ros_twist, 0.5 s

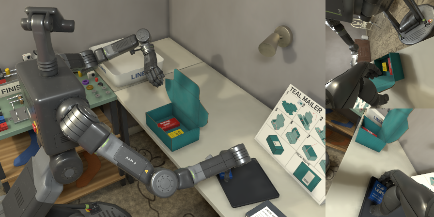R 539 -350 775, 1 1 -100, 44 90 2, 71, tips 15 4 125, 21 91 125, 4 90 125, -13 90 122, -28 92 108. L 544 179 936, 46 -40 -79, 75 65 11, 58, tips 15 -10 124, 21 -84 125, 4 -84 125, -13 -84 122, -27 -86 110. Base. Camera -191 -1135 1894, 39 69 -60, 86 -51 -2

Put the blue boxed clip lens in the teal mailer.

right_twist: {linear: {x: 0.000, y: 0.000, z: 0.000}, angular: {x: 0.00, y: 0.00, z: 0.00}}
right_gripper: {position: 0.049}
right_thumb: {thumb_x: 0.000, thumb_y: 0.014, thumb_z: 0.000}
right_index: {index_x: 0.001, index_y: -0.008, index_z: -0.002}
right_middle: {middle_x: 0.000, middle_y: -0.017, middle_z: 0.000}
right_ring: {ring_x: 0.000, ring_y: -0.016, ring_z: 0.000}
right_little: {little_x: 0.000, little_y: -0.024, little_z: 0.002}
left_twist: {linear: {x: 0.000, y: 0.001, z: 0.000}, angular: {x: 0.00, y: 0.00, z: 0.00}}
left_gripper: {position: 0.059}
left_thumb: {thumb_x: 0.000, thumb_y: 0.000, thumb_z: 0.000}
left_index: {index_x: 0.000, index_y: 0.000, index_z: 0.000}
left_middle: {middle_x: 0.000, middle_y: 0.000, middle_z: 0.000}
left_ring: {ring_x: 0.000, ring_y: 0.000, ring_z: 0.000}
left_little: {little_x: 0.000, little_y: 0.000, little_z: 0.000}
cmd_vel: {linear: {x: 0.000, y: 0.000}, angular: {z: 0.000}}
